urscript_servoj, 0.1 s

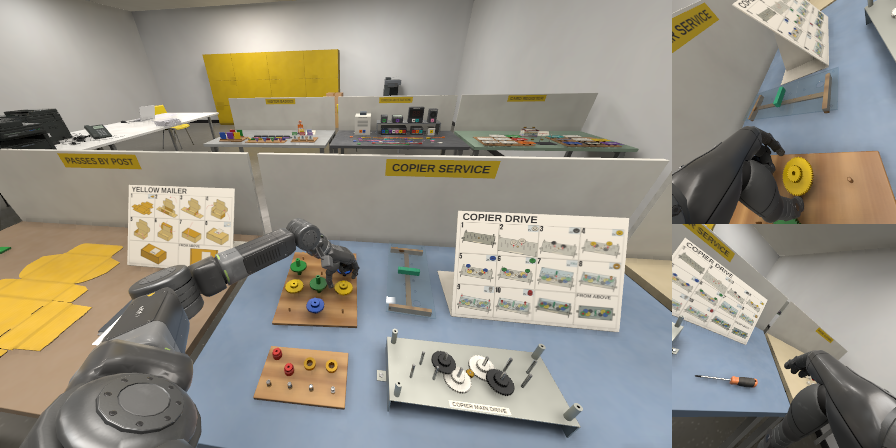R joints -31 63 45 131 57 -52 22, 406 -412 222, 42 2 -91, 91 5 42, 96, tips 15 -12 123, 21 106 124, 4 106 125, -13 107 122, -28 104 102. L joints 42 62 -41 86 76 -55 -13, 525 392 63, 0 0 -100, -91 42 0, 42, tips 15 -7 124, 15 -86 125, 6 -44 74, -10 -40 66, -21 -39 59. Torso joints 294. Base. Head 38 30. Camera 82 56 608, 66 53 -53, 62 -79 -2
servoj([-0.5374, 1.0963, 0.7834, 2.2860, 0.9958, -0.9107, 0.3844]) # right
rq_move(0) # right
set_thumb([0.015, -0.012, 0.123]) # right
set_index([0.021, 0.106, 0.124]) # right
set_middle([0.004, 0.106, 0.125]) # right
set_ring([-0.013, 0.107, 0.122]) # right
set_little([-0.028, 0.104, 0.102]) # right
servoj([0.7373, 1.0838, -0.7070, 1.5071, 1.3350, -0.9625, -0.2226]) # left
rq_move(143) # left
set_thumb([0.015, -0.007, 0.124]) # left
set_index([0.015, -0.086, 0.125]) # left
set_middle([0.006, -0.044, 0.074]) # left
set_ring([-0.010, -0.040, 0.066]) # left
set_little([-0.021, -0.039, 0.059]) # left
set_torso([0.294])
set_base([0.000, 0.000, 0.0000])
set_head([0.6630, 0.5223])

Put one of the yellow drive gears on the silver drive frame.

servoj([0.7311, 1.0721, -0.7113, 1.4972, 1.3262, -0.9513, -0.2249]) # left
set_thumb([0.015, -0.008, 0.124]) # left
set_little([-0.022, -0.039, 0.059]) # left
